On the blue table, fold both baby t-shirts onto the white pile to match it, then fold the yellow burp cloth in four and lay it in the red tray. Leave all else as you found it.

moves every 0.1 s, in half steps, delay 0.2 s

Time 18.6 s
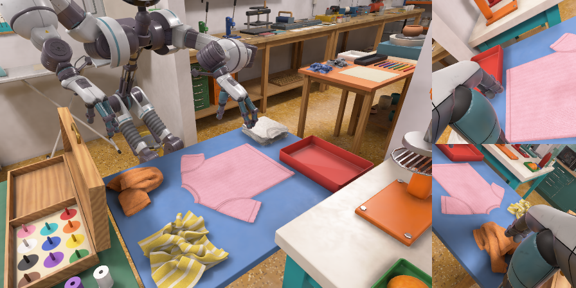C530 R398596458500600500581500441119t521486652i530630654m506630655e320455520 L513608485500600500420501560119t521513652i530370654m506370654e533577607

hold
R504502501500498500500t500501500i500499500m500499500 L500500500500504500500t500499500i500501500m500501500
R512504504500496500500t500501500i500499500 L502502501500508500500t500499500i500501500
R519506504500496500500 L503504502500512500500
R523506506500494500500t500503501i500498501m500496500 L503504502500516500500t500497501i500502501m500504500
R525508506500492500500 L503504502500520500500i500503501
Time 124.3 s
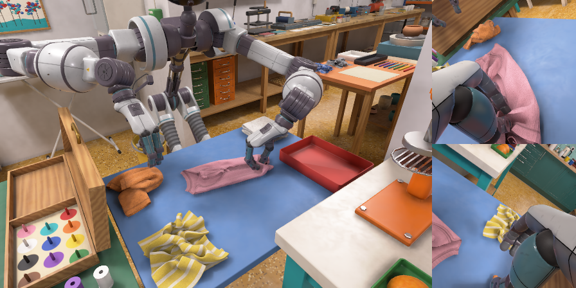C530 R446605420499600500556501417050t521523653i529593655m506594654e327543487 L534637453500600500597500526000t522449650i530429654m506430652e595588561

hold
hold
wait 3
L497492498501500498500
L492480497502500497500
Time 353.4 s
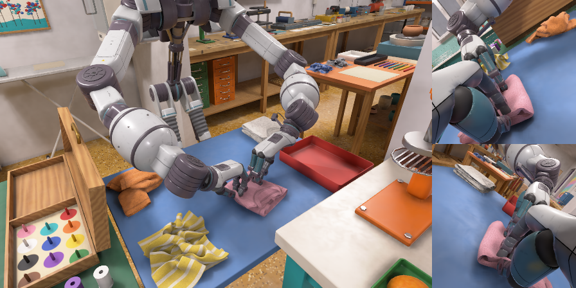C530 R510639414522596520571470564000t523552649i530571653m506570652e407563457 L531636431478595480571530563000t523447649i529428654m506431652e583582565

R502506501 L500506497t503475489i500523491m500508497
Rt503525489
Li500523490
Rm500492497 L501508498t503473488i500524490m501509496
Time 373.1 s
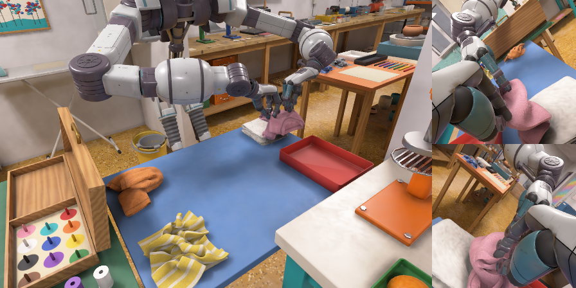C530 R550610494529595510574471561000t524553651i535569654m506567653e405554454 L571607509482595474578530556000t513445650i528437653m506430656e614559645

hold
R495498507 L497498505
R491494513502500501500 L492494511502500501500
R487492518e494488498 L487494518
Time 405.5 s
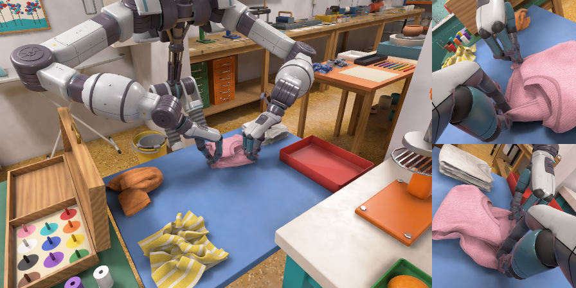C530 R491635458507600501599493512000t522560651i530571655m507550649e355548468 L530634464496600497577505564000t523447651i531429655m506434652e598577583

R495462489488488499500 L496460499493502490500i497524490m501507497
R494464484487488501500 L494462501492504487500t503472486
R494466481487488501500t502515493i499484494m500508502 L492466501491504489500i499525490
R493470478488488499500 L492468501493502490500t504471486e508478499
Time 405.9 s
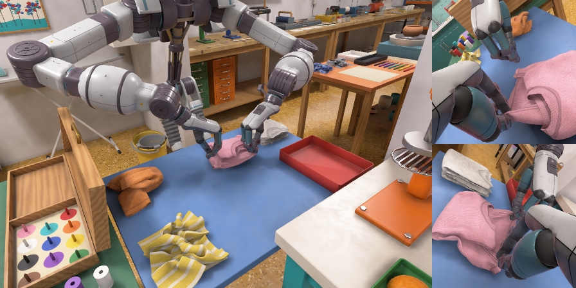C530 R491627455507600495598494518000t522560651i530571655m507550649e353545469 L530625464502600492578503563000t522447651i527428655m506435652e600573583

R491476479490490498500i499485494 L493474503494502491500e507480497
R492480480491492499500t502519489i500481492m500503501 L494478501495502494500i505526489m501507497e506486499
R495492489t501514492i500485494m499504502 L494492501
R501496496t500506496i500490497m499506504 L498496499498500499500
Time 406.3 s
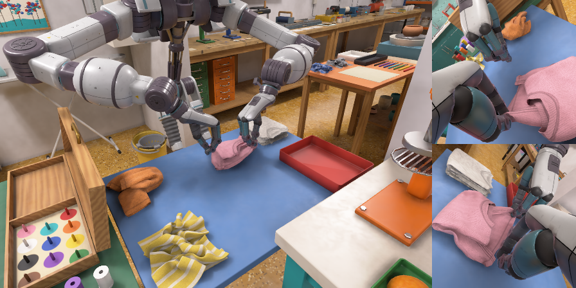C530 R489621450509599487596495526000t523560651i530572655m507554648e351542469 L529619464509599487579501561000t522447651i525428655m506435652e602568583

R501500498500500500500t498499499i499495499m499508505
Rt498492501i499500500m499510505
Rt497493501m499508504
hold
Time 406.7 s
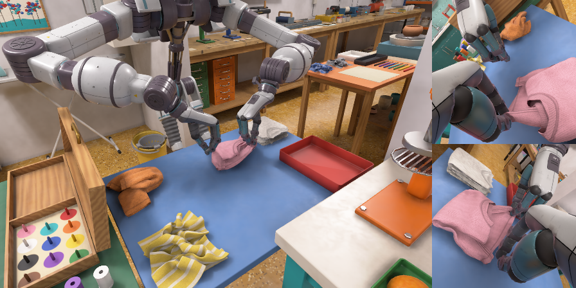C530 R489620449509599486596495528000t523558650i531572655m506556650e351542469 L528618464510598486579501561000t522447651i525428655m506435652e602568582

R500502500t498496501m499504502
R503504500504502501500t499493501i500501501m499505501
R504506498507502500500t499489501i500502501m499509501
R507508497508504499500t499492501i500500501m500506500
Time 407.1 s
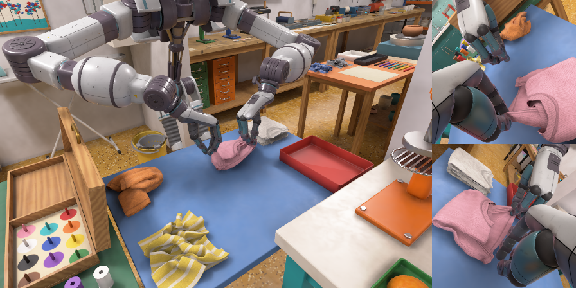C530 R489620449509599486596495528000t521552651i531571655m505564654e351542469 L528618464510598486579501561000t522447651i525428655m506435652e602568583

R507512500511504498500t500493501i500502500m501507500
R507512500511504498500t501497501m501503500
R510514500510504500500t501495500i499505499m501506500
R512516504511504498500t501499500i499501499m500502500e515506493
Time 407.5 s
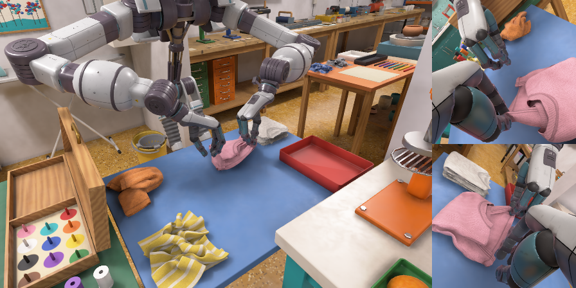C530 R490622450510599493597492525010t520542652i531573656m505572654e353543469 L528618464510598486579501561000t522447651i525428655m506435652e602568583

R513520506511504498500t500497500i500504499m500504500
R513520506510504497500i500502500
R516522512506504495500t500495500i500506500m500505500
R517524514503506492500t500498500i500502500m500502500
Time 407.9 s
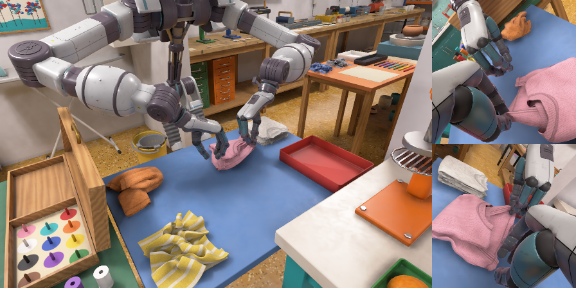C530 R493626451510599501597490521017t521539653i530577654m505577654e355545467 L528618464510598486579501561000t522447651i525428655m506435652e602568582

R516526516500504493500t501496501i500504500m500504500
R512526511500504493500t501495501i500504500m500505500
R508524506i500504500
R502522501
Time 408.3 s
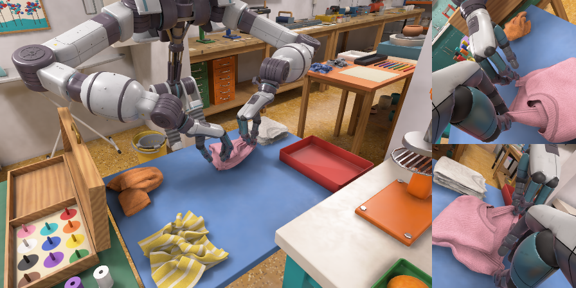C530 R496631454515599502597485518026t521535653i530581654m505581654e357548467 L528618464510598486579501561000t522447651i525428655m506435652e602568582

R500522500t500499500
R500518500
R500510500
hold
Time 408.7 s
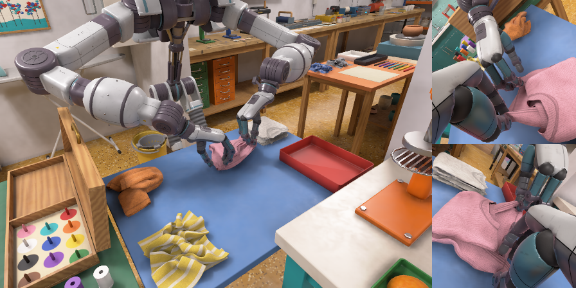C530 R497635454516599503597483517032t522531654i530584654m505584654e357551468 L528618464510598486579501561000t522447651i525428655m506435652e602568582

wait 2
R500504500501500498500
R500506500
R502506501500500500500
R502506501
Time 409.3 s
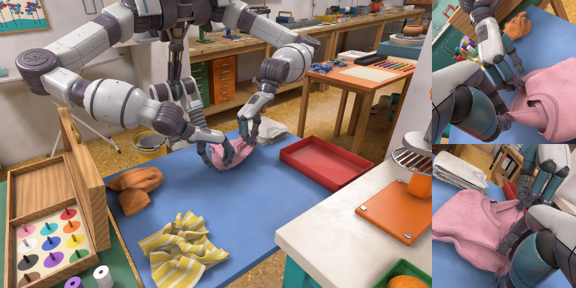C530 R497637454517599503597483517032t522531653i530584654m505585654e357552468 L528618464510598486579501561000t522447651i525428655m506435652e602568583

R502506501
R500506500
R501506498
R501508498
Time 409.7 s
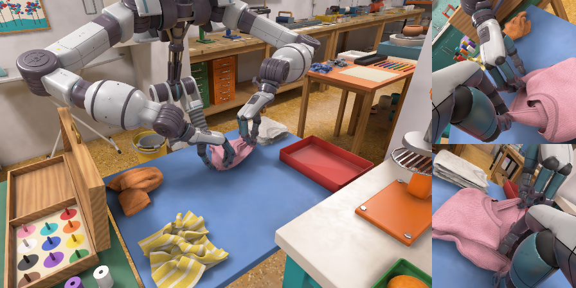C530 R497638454517599503597483517032t522531653i530584654m505585654e358552468 L528618464510598486579501561000t522447651i525428655m506435652e602568583

hold
hold
R502506501t499499500
hold
Rt498499500
